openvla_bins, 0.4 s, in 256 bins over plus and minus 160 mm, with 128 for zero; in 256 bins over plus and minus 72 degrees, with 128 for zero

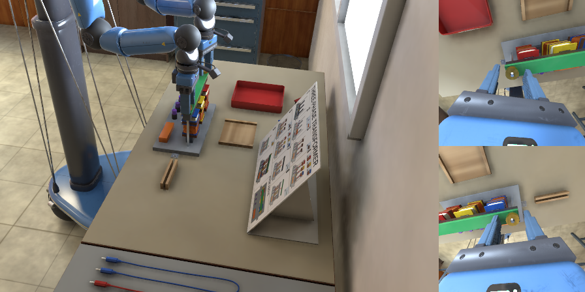R -99 -129 1337, -4 79 61, -19 59 -78, 50. L -56 -281 1538, -3 80 60, -51 50 -70, 50. Base. Camera 1672, 4 -79 -61

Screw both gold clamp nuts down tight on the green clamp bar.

128 124 124 128 128 128 135 128 124 124 128 128 128 137 128 128 128
